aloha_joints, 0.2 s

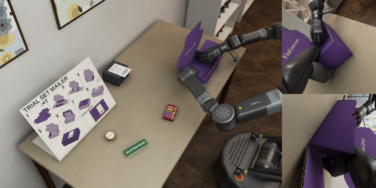R joints 56 43 -71 100 35 -29 -34, 584 -108 22, 78 -6 -62, 8 100 0, 0, tips 15 35 123, 21 47 124, 4 49 124, -13 47 122, -27 48 109. L joints 62 40 -65 81 105 -53 -73, 549 112 24, 24 -21 -95, 3 98 -21, 12, tips 16 -35 122, 21 -62 124, 4 -62 124, -13 -62 122, -27 -64 109. Torso joints 243. Base. Camera 170 1196 1089, 38 -57 -73, -83 -55 0
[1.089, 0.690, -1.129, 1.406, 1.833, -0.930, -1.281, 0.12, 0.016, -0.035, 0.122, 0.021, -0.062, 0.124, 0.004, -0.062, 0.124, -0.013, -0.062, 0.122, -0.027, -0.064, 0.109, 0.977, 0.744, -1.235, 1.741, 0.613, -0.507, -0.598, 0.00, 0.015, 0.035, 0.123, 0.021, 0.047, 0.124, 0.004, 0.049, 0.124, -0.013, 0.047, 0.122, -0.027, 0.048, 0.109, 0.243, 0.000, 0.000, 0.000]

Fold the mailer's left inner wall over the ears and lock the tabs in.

[1.143, 0.681, -1.191, 1.440, 1.724, -0.931, -1.151, 0.00, 0.017, -0.046, 0.119, 0.021, -0.057, 0.123, 0.004, -0.056, 0.123, -0.013, -0.060, 0.122, -0.027, -0.062, 0.109, 0.968, 0.742, -1.235, 1.738, 0.602, -0.502, -0.597, 0.00, 0.016, 0.056, 0.114, 0.019, 0.028, 0.115, 0.004, 0.048, 0.123, -0.013, 0.046, 0.121, -0.027, 0.047, 0.109, 0.242, 0.000, 0.000, 0.000]
